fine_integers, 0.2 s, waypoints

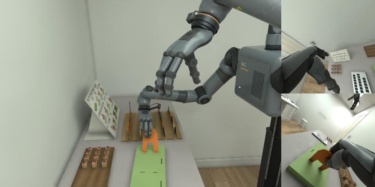R 563 -154 104, 9 40 -91, 6 91 41, 0, tips 17 41 124, 24 55 124, 6 53 125, -13 37 59. L 539 332 533, 0 0 -100, -91 -42 0, 96, tips 17 13 122, 29 -106 123, 6 -107 125, -18 -107 121. Base. Camera 686 844 701, -9 -94 -34, -99 11 -4
56335,-15434,10377,1199,30021,6357,0,1727,4145,12374,2425,5545,12447,560,5340,12474,-1300,3728,5917,53914,33230,53311,26472,-16900,-16,9600,1687,1264,12196,2906,-10597,12349,560,-10689,12459,-1799,-10703,12099,0,0,0

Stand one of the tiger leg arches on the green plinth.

56556,-14127,10726,1217,30619,4214,33,2295,7252,10769,2318,3971,11752,560,3737,11499,-1324,3718,5915,53923,33272,53293,26468,-16899,-12,9600,1684,1264,12196,2906,-10597,12349,560,-10689,12459,-1799,-10703,12099,0,0,1
